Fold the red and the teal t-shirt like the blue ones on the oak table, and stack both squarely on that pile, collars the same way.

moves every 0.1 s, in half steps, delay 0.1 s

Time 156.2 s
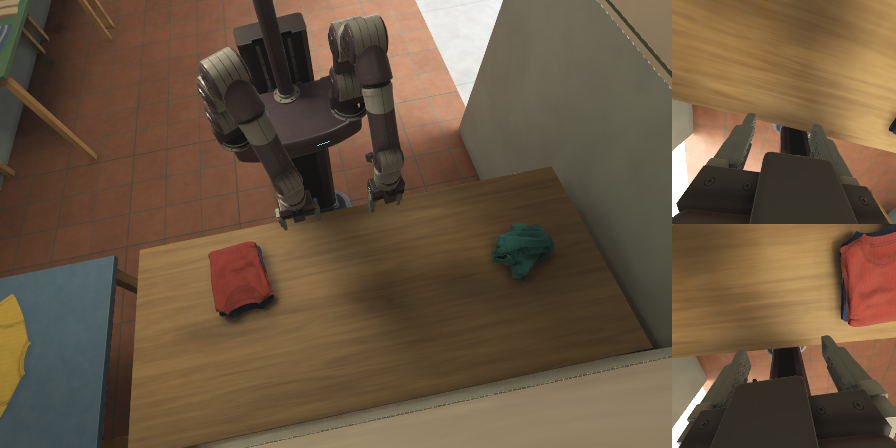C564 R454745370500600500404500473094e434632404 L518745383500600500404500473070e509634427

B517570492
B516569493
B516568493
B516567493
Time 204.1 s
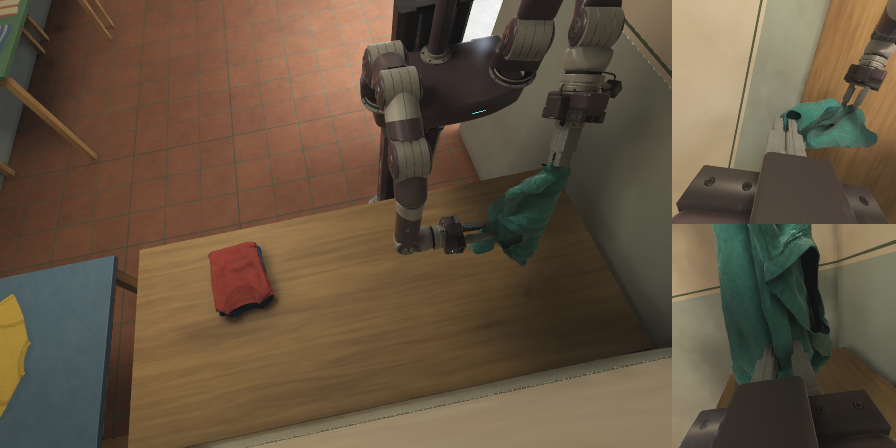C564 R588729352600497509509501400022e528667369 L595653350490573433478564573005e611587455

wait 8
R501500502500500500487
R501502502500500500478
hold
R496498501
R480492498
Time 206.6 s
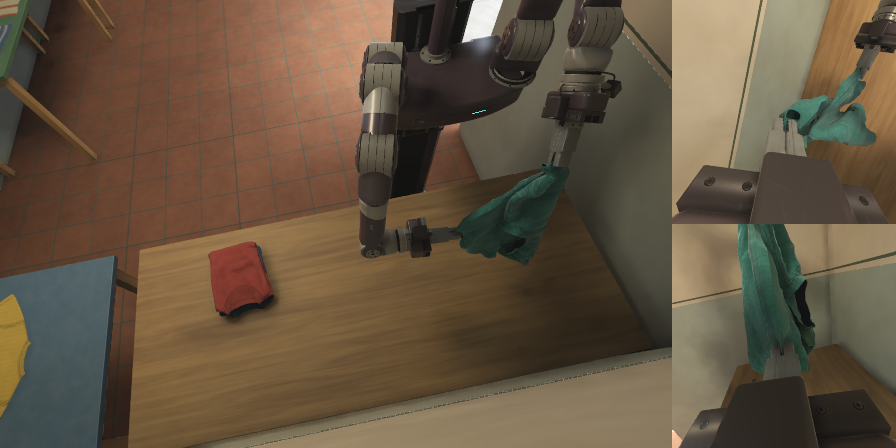C564 R564722347600497509509501400003e509661369 L595653350490573433478564573005e611587455

hold
hold
hold
hold
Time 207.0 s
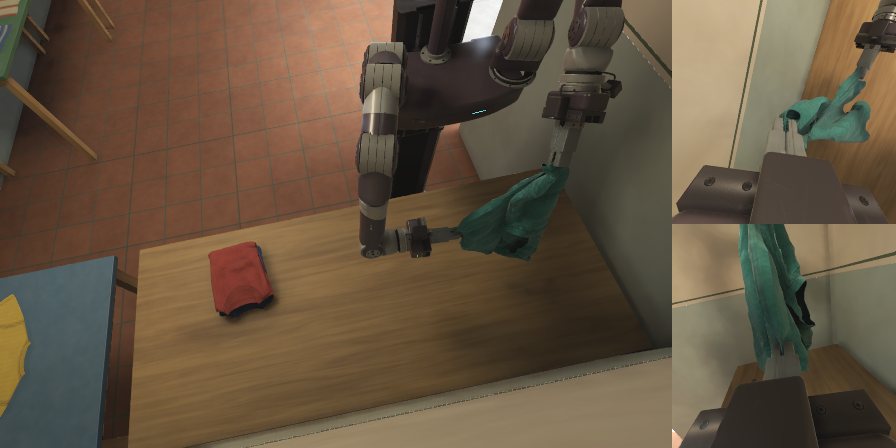C564 R564722347600497509509501400003e509661369 L595653350490573433478564573005e611587455

hold
hold
hold
hold
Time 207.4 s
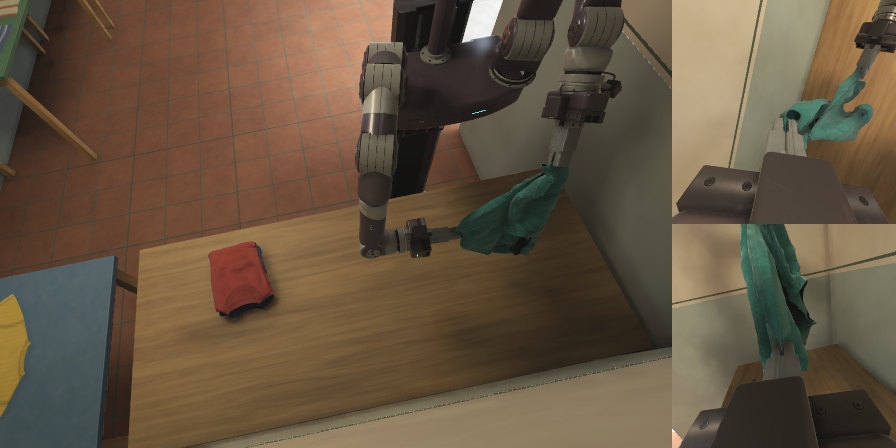C564 R564722347600497509509501400003e509661369 L595653350490573433478564573005e611587455

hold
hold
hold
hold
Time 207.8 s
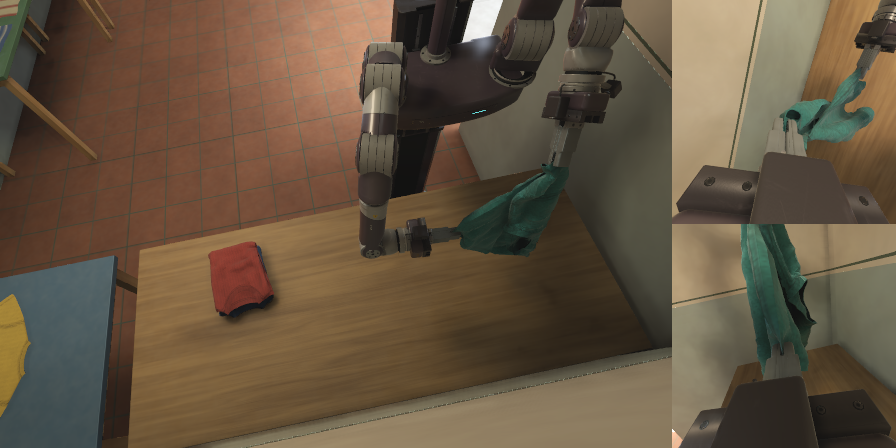C564 R564722347600497509509501400003e509661369 L595653350490573433478564573005e611587455

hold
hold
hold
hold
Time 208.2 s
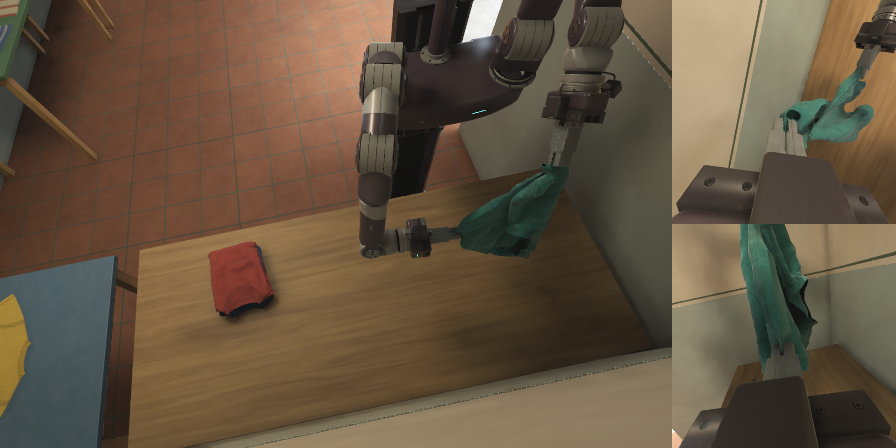C564 R564722347600497509509501400003e509661369 L595653350490573433478564573005e611587455

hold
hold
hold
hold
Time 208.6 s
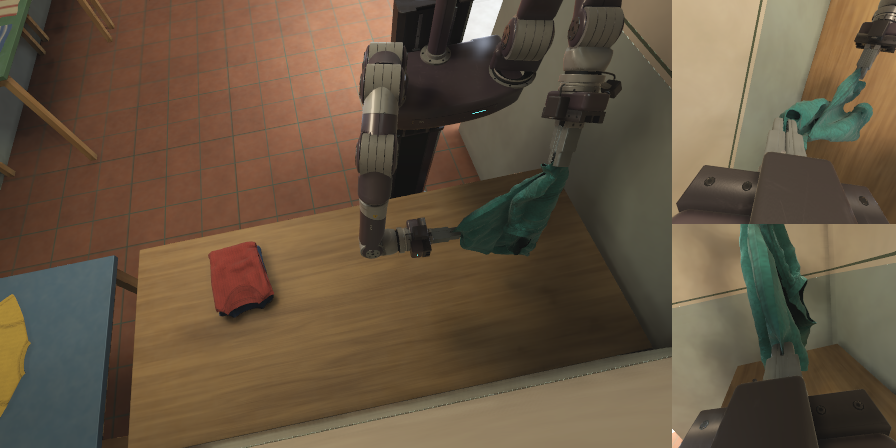C564 R564722347600497509509501400003e509661369 L595653350490573433478564573005e611587455

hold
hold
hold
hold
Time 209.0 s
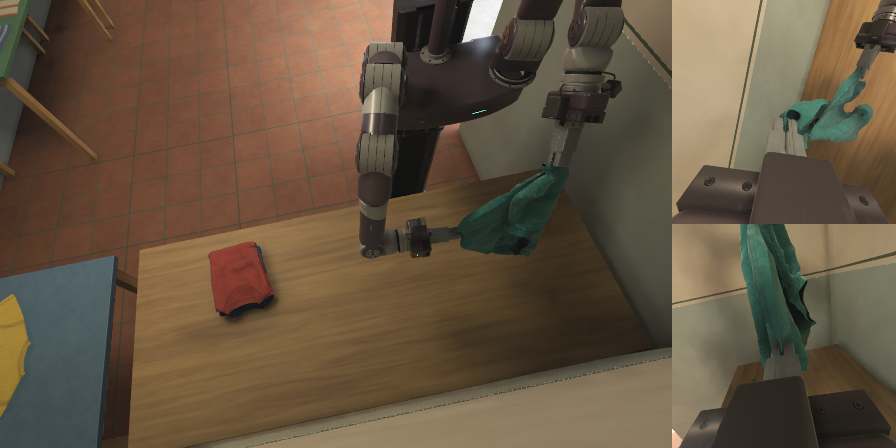C564 R564722347600497509509501400003e509661369 L595653350490573433478564573005e611587455

R485476504499504508500 L516506513502502503500
R469456507501510517500 L529516523505502506500e505494506
R462448510502510522500e486450511 L534520529505502506500e504490505
R462448510502510524500 L534520529507502505500
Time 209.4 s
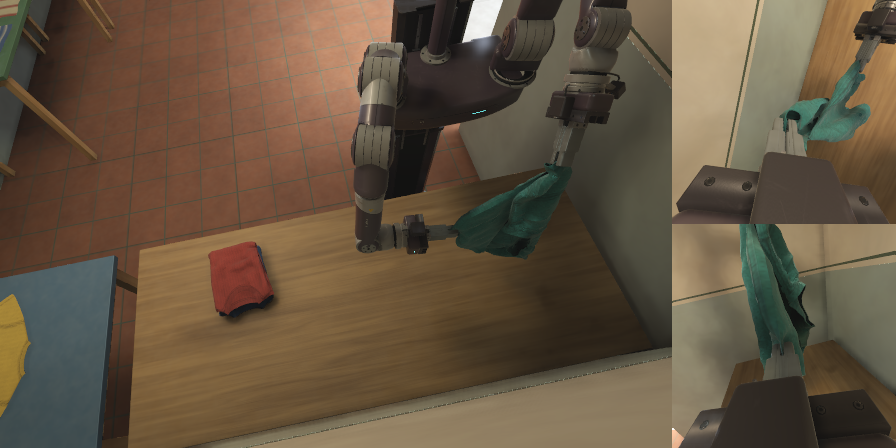C564 R560717347600504505505502400003e507652371 L598655352488574434477562575005e611587456

R463448509500512526500 L534520527508502504500
R462448507502510524500 L536520525508504504500
R461450506503510523500 L534520524507504505500
R464448506502510522500 L533520525507502505500
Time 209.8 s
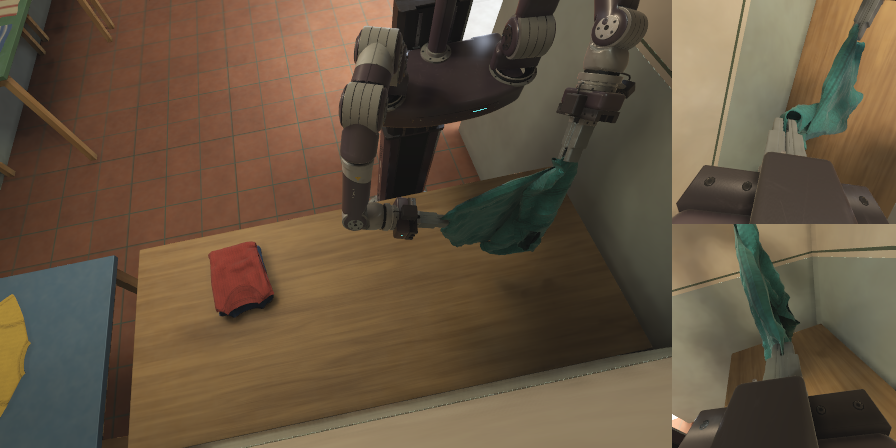C564 R552706349598521497496503400003e502632379 L606659358484577439477557579005e612587457

R472444510502510522500 L526522526507502505500
R477442513502510522500 L517524525507502505500
R480442513502512522500 L516526523507502505500
R482442512502512522500 L515526522507502505500
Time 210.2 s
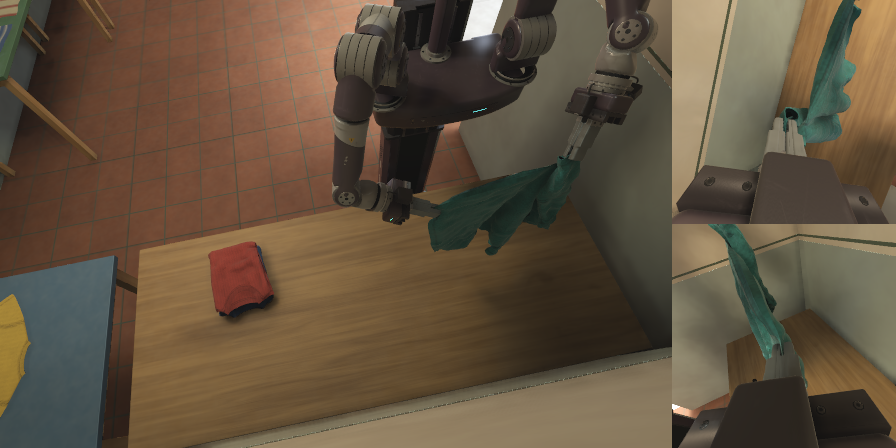C564 R545695351592537489487503401003e502615391 L611665362479580443476552582005e612587457

R483442511502510522500 L515526522507502505500
R482440512502510522500 L515526522507502505500
R482440512502510522500 L515526522507502505500
R482446512502510522500 L513524520507502505500
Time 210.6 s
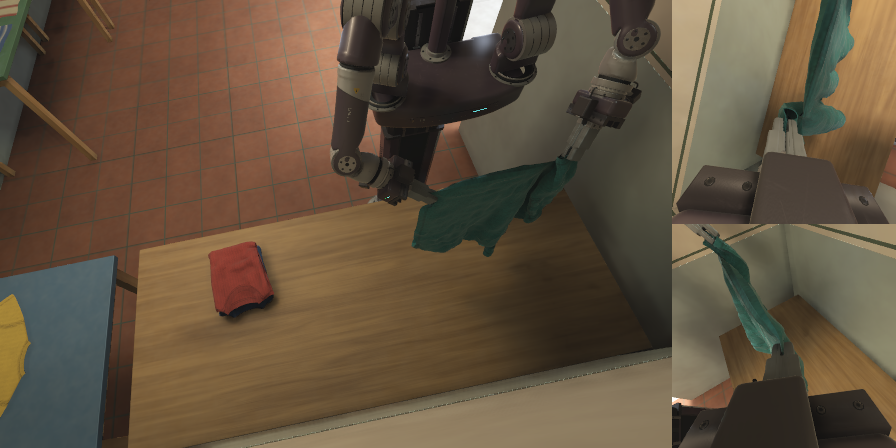C564 R541682353583552481477502403003e506600406 L615671367475582448475547585005e613588455

R489466509 L508514514
R495486504501502504500
hold
hold
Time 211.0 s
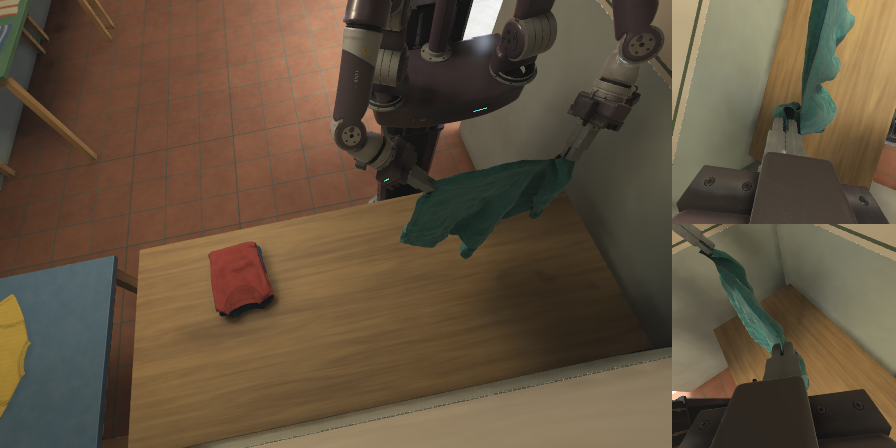C564 R539675355576561478472500404003e510594416 L616675369472582451475543586005e614589453

hold
hold
hold
hold
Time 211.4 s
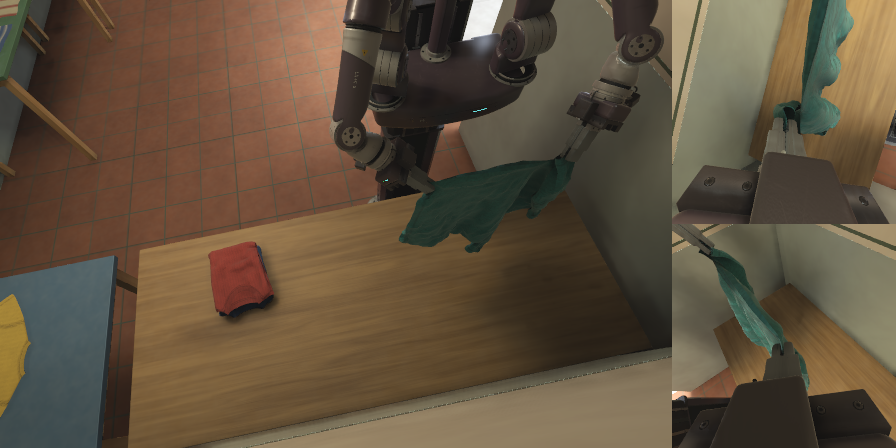C564 R538675354576561478472501404003e510594416 L616675369472582451475543587005e614589453

hold
hold
hold
hold
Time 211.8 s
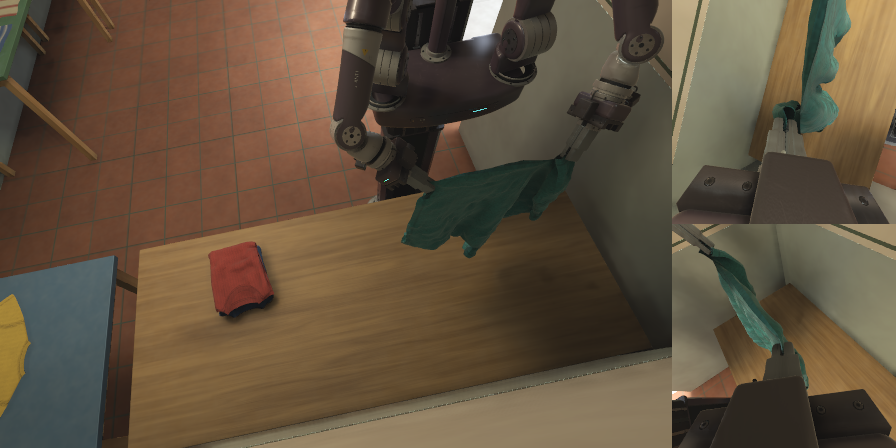C564 R538675355576561478472501404003e510594416 L616675369472582451475543587005e614589453

hold
hold
hold
hold
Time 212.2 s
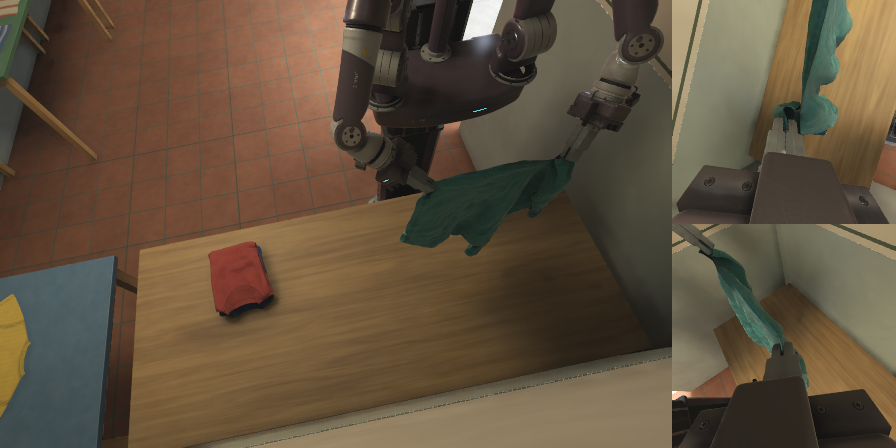C564 R538675354576561478472501404003e510594416 L616675369472582451475543587005e614589453

hold
hold
hold
R517578422 L519574421
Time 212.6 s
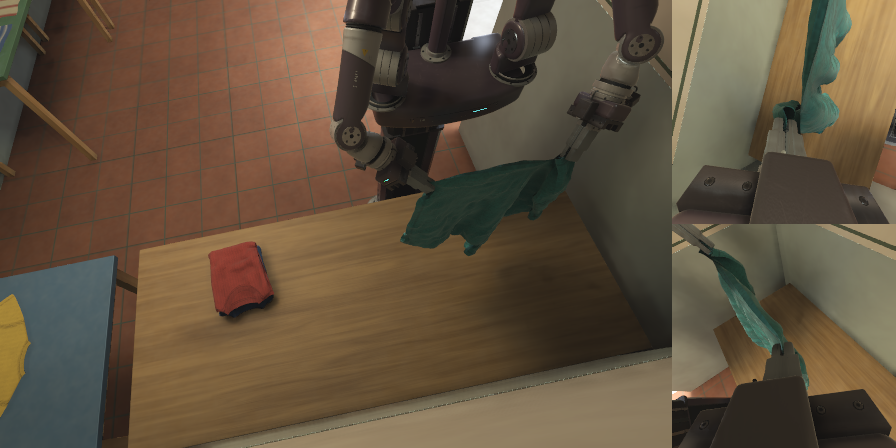C564 R538675354576561478472501404003e510594416 L616675369472582451475543587005e614589453

R537658345 L535654342
R535648352 L531646350
R516570423 L516568423
R491460540 L495458542
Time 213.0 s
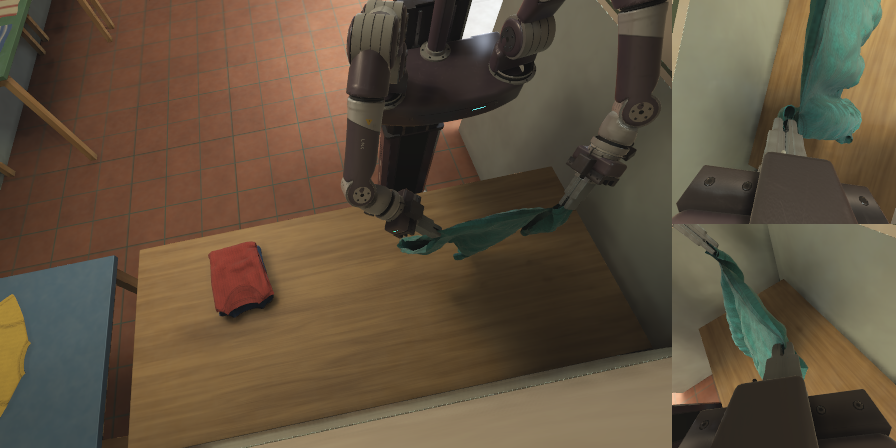C564 R544699331577561480474502404003e508613389 L620698346471583452475542588005e623602423

R469356650 L473356655496500498500
R464330682 L465334690
R482400615 L480406619
R502498496 L502500496
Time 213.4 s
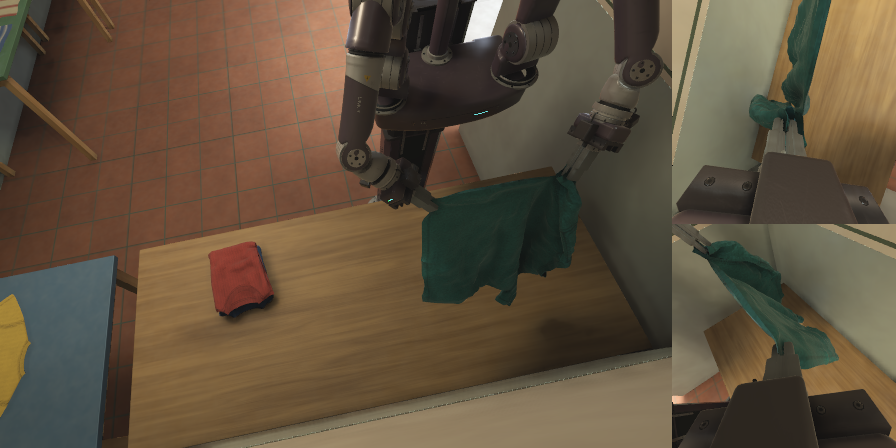C564 R540678352576561476470499404003e510595414 L617677367473581449475545585005e614590451

R525606368 L525602365
R538672301 L540666297
R527634358 L529632354
R505542465 L508540465
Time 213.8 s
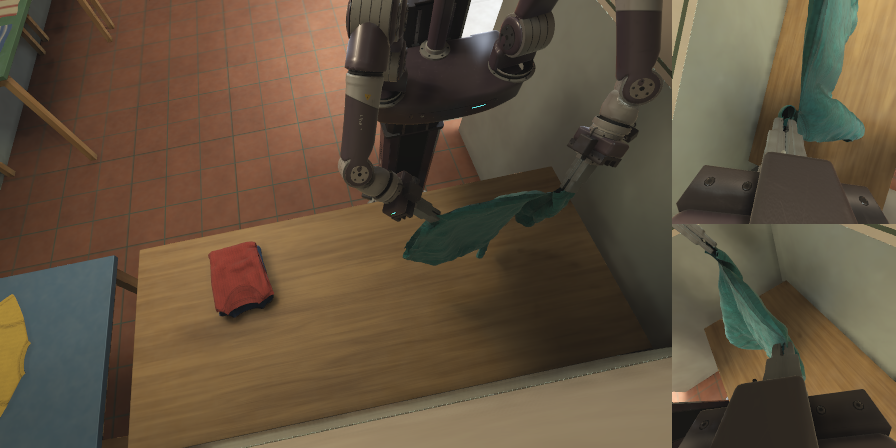C564 R543694336577561481474502403003e508609392 L620694350471583453476541588005e622600427

R480424590 L487422595
R463334678 L469336686
R468342671 L468346677
R487426580e508468561 L484430582e477468570
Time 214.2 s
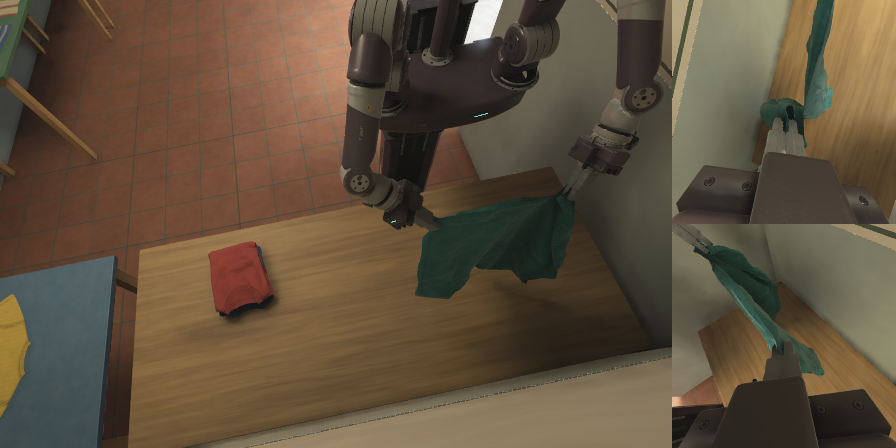C564 R541684344576561476471499404003e509599407 L618684359473582449475545586005e617593444

R502490490 L502492490
hold
hold
hold
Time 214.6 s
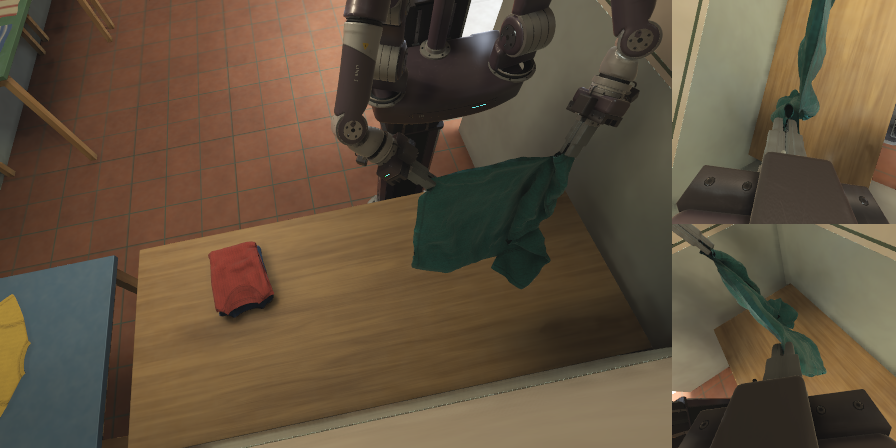C564 R539675355576561478472501404003e510594415 L617675369472583451475543587005e614589452

hold
hold
L500496510
hold
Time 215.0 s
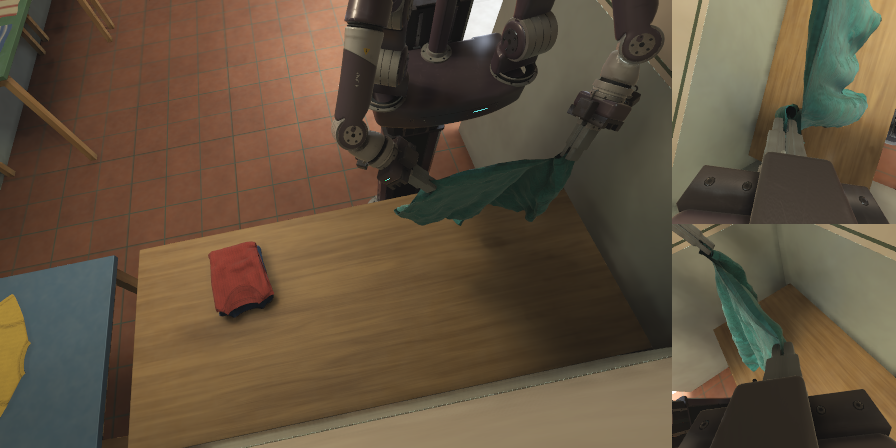C564 R539675356576561478472500404003e510593417 L616674370472582450475544586005e614589454

hold
hold
hold
hold
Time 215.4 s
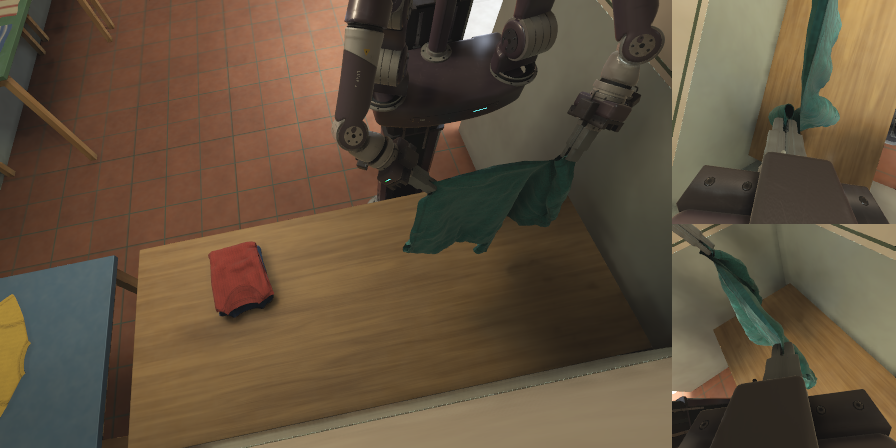C564 R539675354576561478472501404003e510594416 L616675369472583451475543587005e614589453

hold
hold
hold
hold
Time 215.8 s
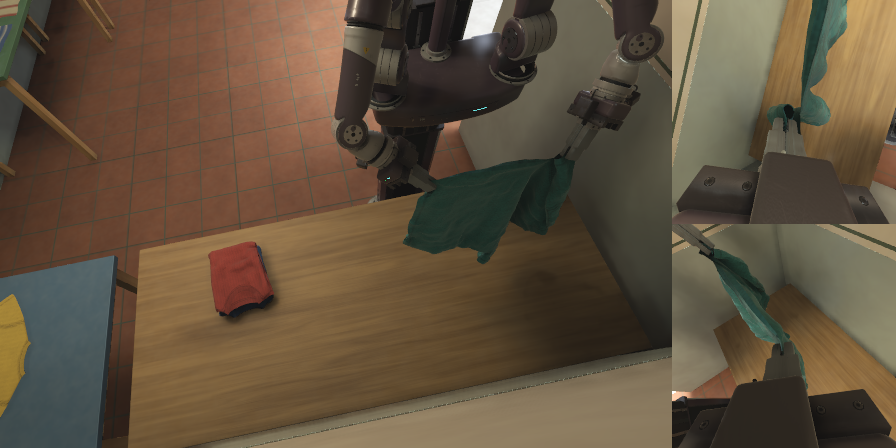C564 R539675355576561478472500404003e510594416 L616675370472582451475543587005e614589453

hold
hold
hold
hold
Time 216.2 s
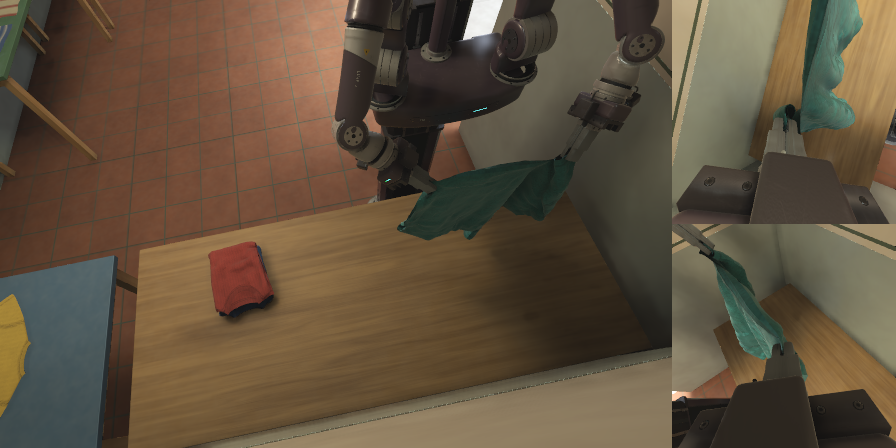C564 R539675355576561478472501404003e510594416 L616675369472582451475543587005e614589453

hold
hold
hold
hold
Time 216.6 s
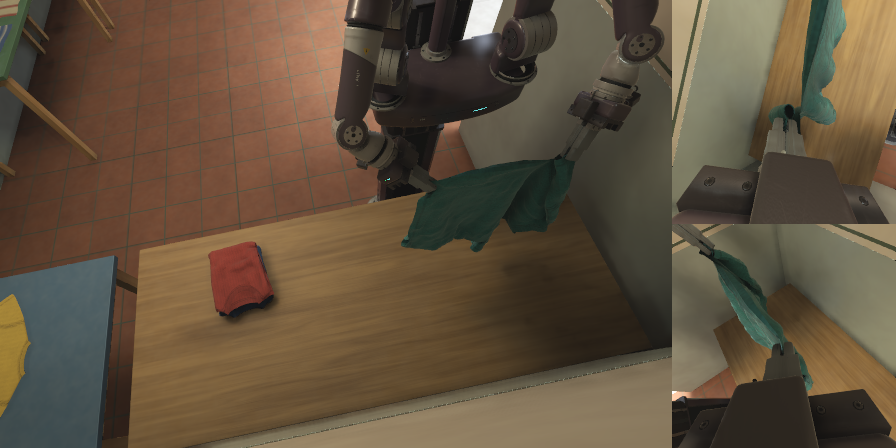C564 R539675355576561478472500404003e510594416 L616675369472582451475543587005e614589453

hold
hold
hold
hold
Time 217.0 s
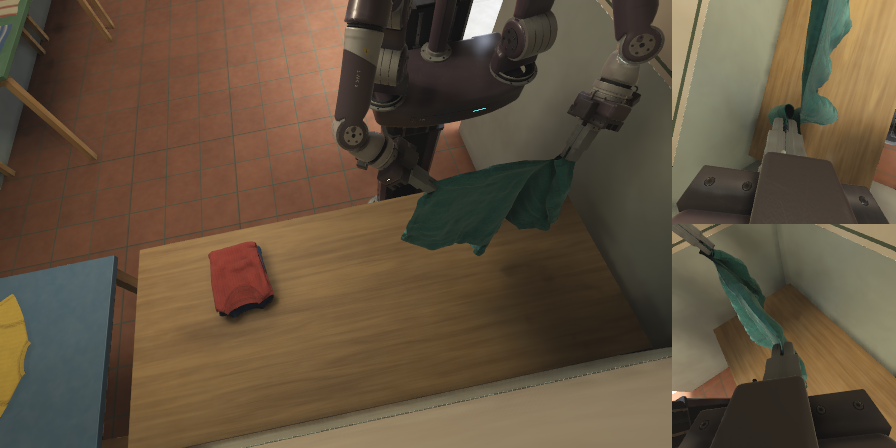C564 R539675355576561478472500404003e510594416 L616675369472582451475543587005e614589453

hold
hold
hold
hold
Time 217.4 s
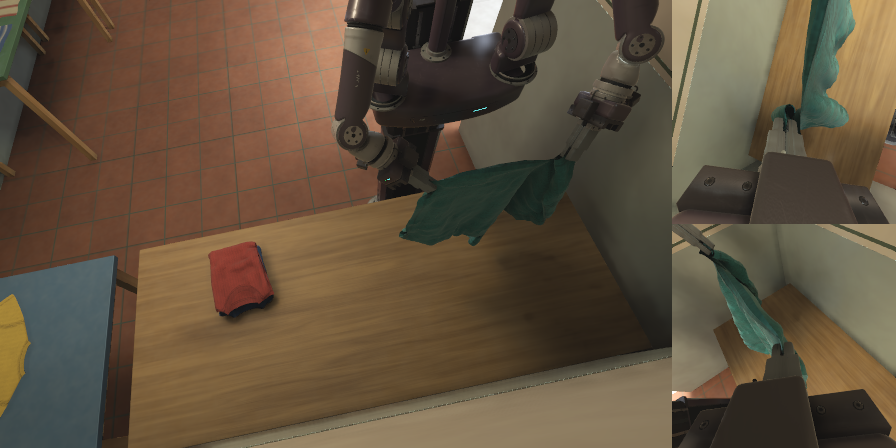C564 R539675355576561478472500404003e510594416 L616675369472582451475543587005e614589453

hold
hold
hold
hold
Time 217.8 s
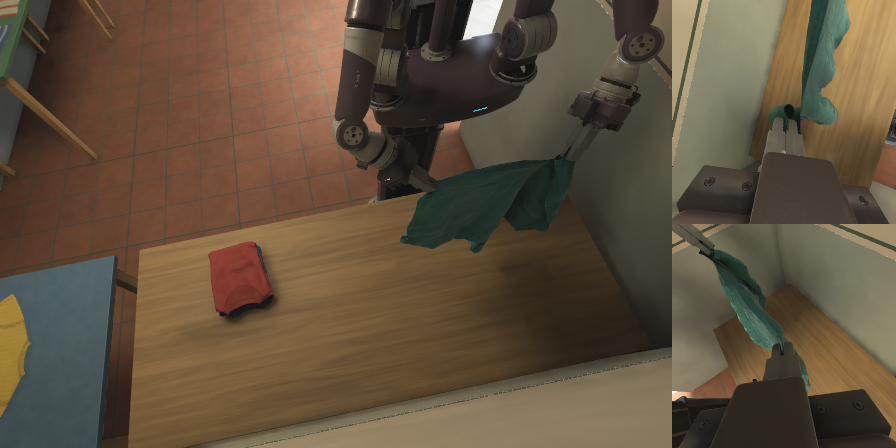C564 R539675355576561478472500404003e510594416 L616675369472582451475543587005e614589453

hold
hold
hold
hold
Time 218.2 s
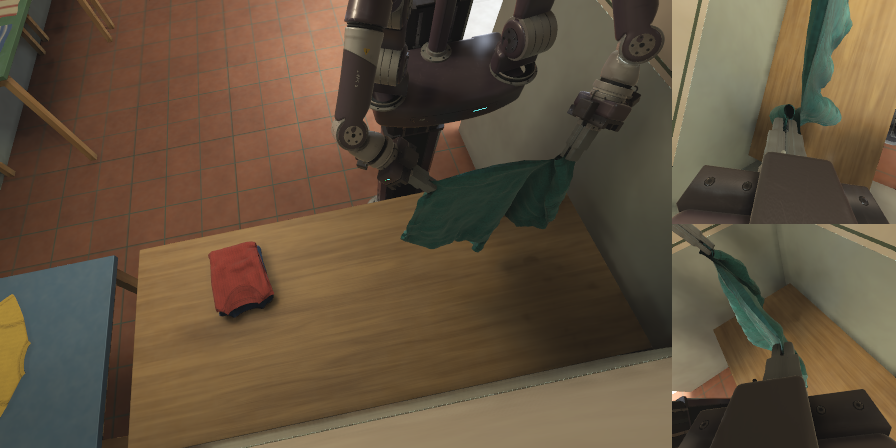C564 R539675355576561478472500404003e510594416 L616675369472582451475543587005e614589453

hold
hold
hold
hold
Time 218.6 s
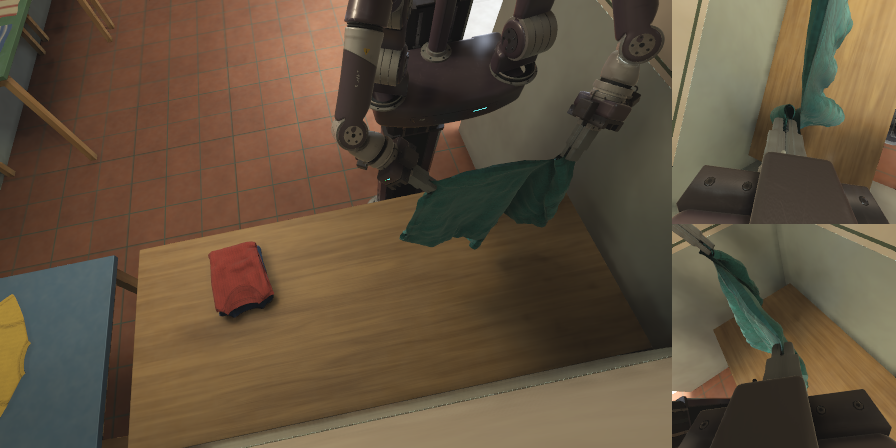C564 R539675355576561478472500404003e510594416 L616675369472582451475543587005e614589453

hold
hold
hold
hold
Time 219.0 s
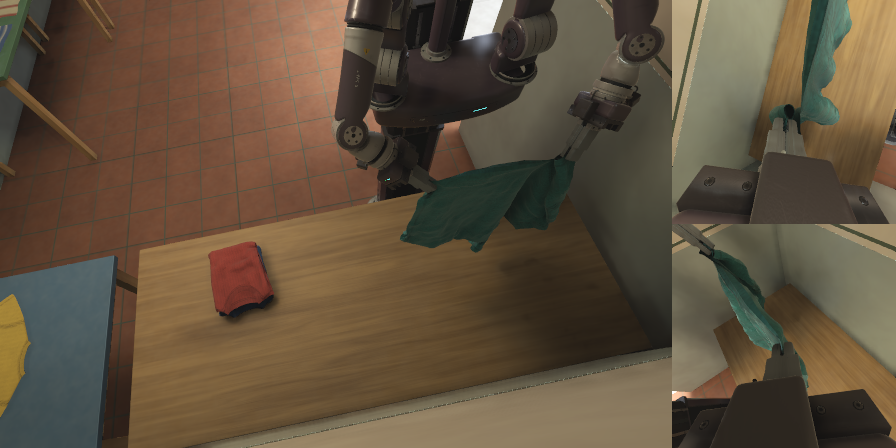C564 R539675355576561478472500404003e510594416 L616675369472582451475543587005e614589453

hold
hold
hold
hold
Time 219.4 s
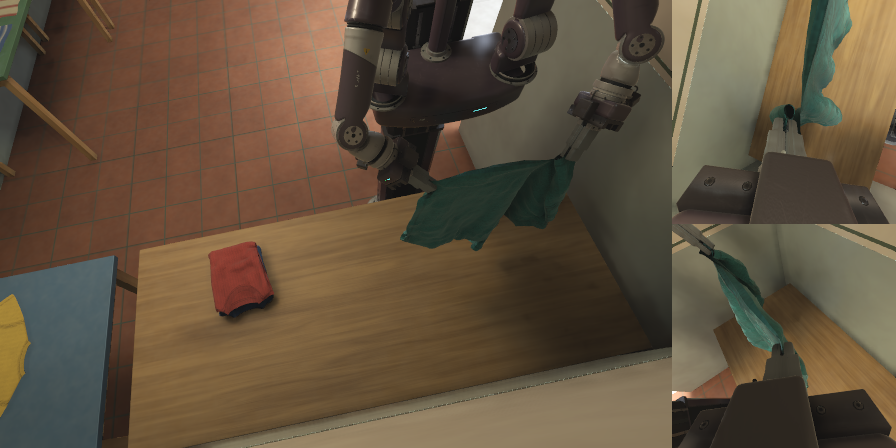C564 R539675355576561478472500404003e510594416 L616675369472582451475543587005e614589453

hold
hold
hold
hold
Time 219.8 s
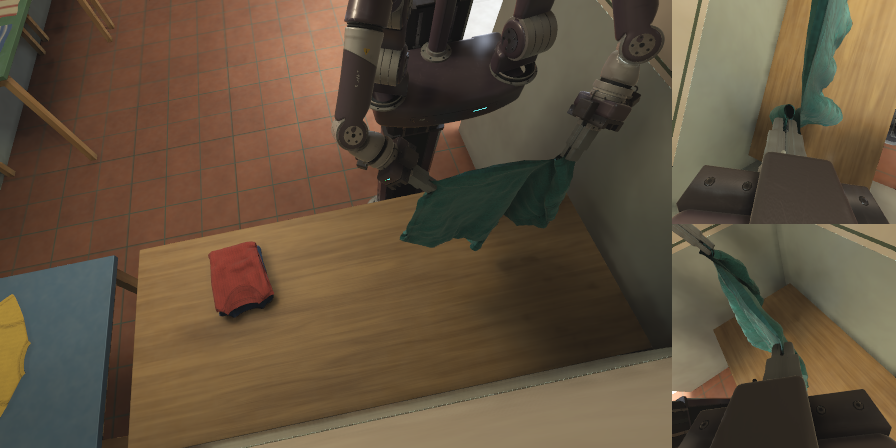C564 R539675355576561478472500404003e510594416 L616675369472582451475543587005e614589453

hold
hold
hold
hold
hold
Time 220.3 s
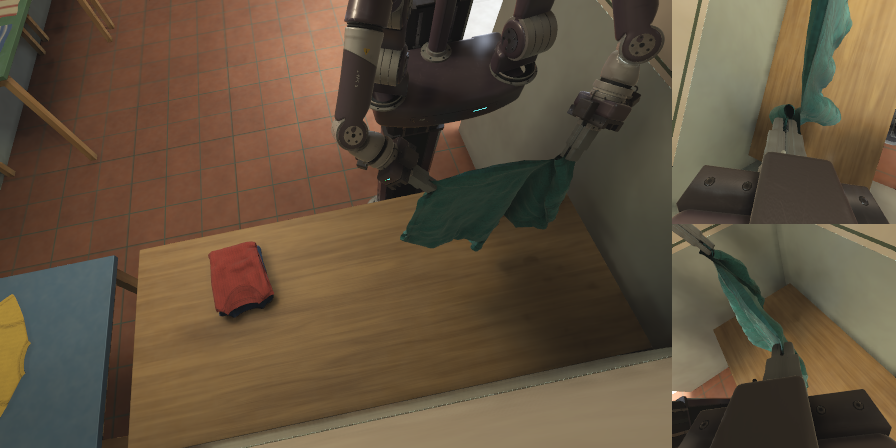C564 R539675355576561478472500404003e510594416 L616675369472582451475543587005e614589453

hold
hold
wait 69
R499500496e501510502 L500500497e498510501
R503506475 L502506478501498494500e503508482
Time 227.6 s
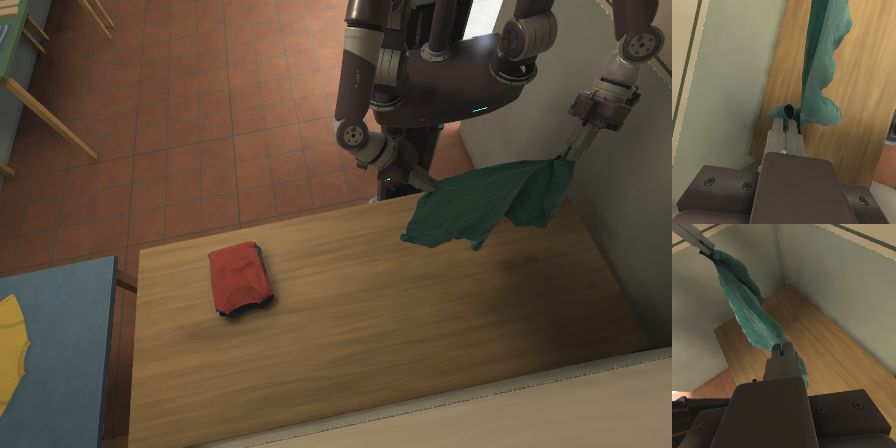C564 R539675355576561478472500404003e510594416 L616675369472582451475543587005e614589453

R505512452501498502500e497510480 L505512455498496488500e509498457
R505516439500498503500e500516477 L507516441497496487500e510496446
R506520437500498503500e495526445 L507520438496496488500e505504471
R505520439e497512464 L508518440496496488500e506512449
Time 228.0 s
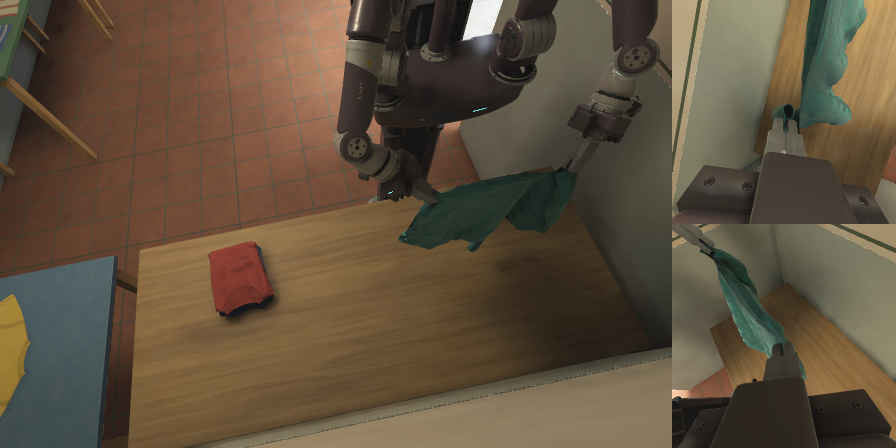C564 R540677346575562479473500404003e510598410 L617678361478584450476545586005e615589445

R503518443500498500500e496526447 L506516444497496487500e504504466
R505516445498498501500e495518465 L505516445497496487500e502514448
R505516445500498503500 L505516445496496488500
R506516444 L506516444494496487500
